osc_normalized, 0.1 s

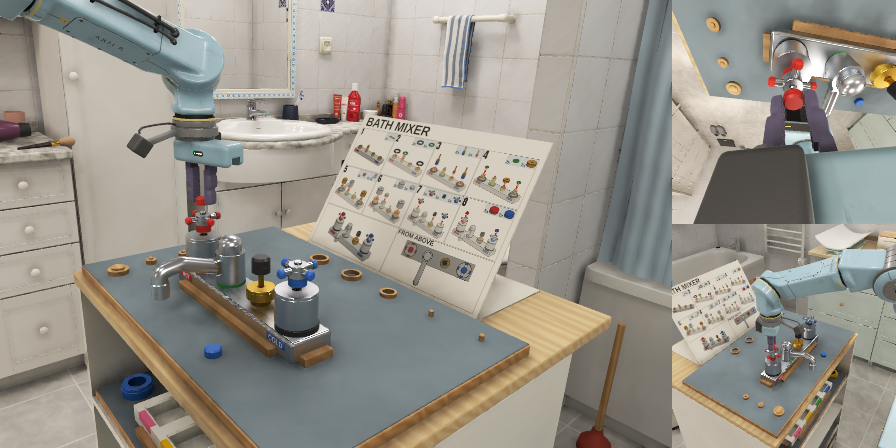R 564 194 965, 0 0 -100, 34 -94 0, 20. Base. Camera 188 -541 1179, 64 70 -30, 75 -66 4

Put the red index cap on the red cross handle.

[-0.002, -0.002, -0.026, 0.000, 0.000, 0.000, 1.00, 0.000, 0.000, 0.000]
